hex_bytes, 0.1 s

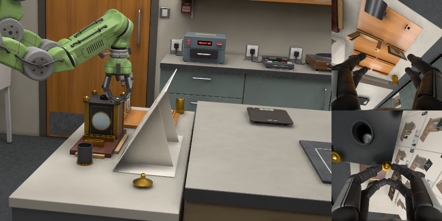R -148 373 1563, 0 100 0, 100 0 10, 17, tips 18 -16 147, 18 17 147, -18 6 142, -18 -5 142. L -156 372 1926, 19 98 6, -30 0 96, 93, tips 18 54 147, 18 -54 146, -18 -54 147, -18 54 147. Base. Camera 543, 1 25 97, 100 -6 0

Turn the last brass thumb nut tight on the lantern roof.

800800800800800800FBA7FD7D781880D83D82480080D8078007F4807800800800800800800432800800800800800800800800800800800800800800800
